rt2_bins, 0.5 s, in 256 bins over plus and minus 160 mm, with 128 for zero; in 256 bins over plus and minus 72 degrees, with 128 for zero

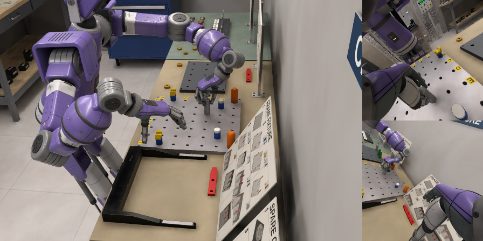R 388 -384 243, 14 10 -98, 81 56 17, 96, tips 15 -12 123, 21 106 124, 4 106 125, -13 107 122. L 473 91 64, 0 0 -100, 100 9 0, 17, tips 15 -30 124, 24 -63 125, 6 -62 125, -10 -43 56. Base. Camera 626 -1335 924, -15 82 -55, 99 15 -6

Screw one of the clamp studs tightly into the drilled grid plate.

0 128 128 128 128 128 128 0 128 128 128 128 128 128 128 128 128 128 128 128 128 128 127 128 128 155 171 128 134 128 128 123 128 128 121 128 128 129 132 128 128 128
